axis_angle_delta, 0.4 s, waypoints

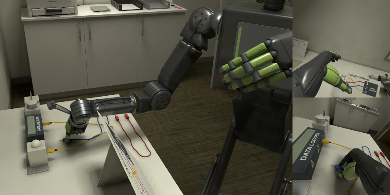R 418 -578 14, 21 -28 -94, -82 -58 -1, 1, tips 15 34 124, 16 56 125, 7 44 70, -10 40 62, -21 39 56. L 527 74 492, 4 -76 -64, -98 8 -17, 96, tips 15 12 123, 21 -106 124, 4 -106 125, -13 -107 122, -28 -104 102. Base. Camera 1120 249 719, -75 -49 -45, -56 83 2

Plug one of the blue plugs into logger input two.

right position: -0.1 -0.5 3.6; rotation: 0.16 -0.16 0.97 2.9; gripper: 0.1; thumb: 0.1 1.2 -0.3; index: 0.2 -1.1 -0.4; middle: 0.0 0.0 -0.5; ring: 0.0 0.0 -0.4; little: 0.0 0.0 -0.3
left position: 0.0 -0.2 0.0; rotation: 0.68 -0.73 0.01 0.1
base: 0.0 0.0 0.0
